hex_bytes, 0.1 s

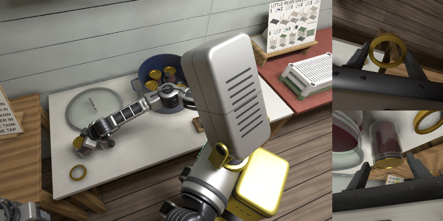R -369 827 412, -64 77 6, -9 0 -100, 78. L -407 713 69, 0 100 0, -90 0 -44, 73. Base. Camera 931, 1 81 58, 100 -2 0

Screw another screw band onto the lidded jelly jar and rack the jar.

78B7F77637E47F781849B8008008008008008006C0800800800
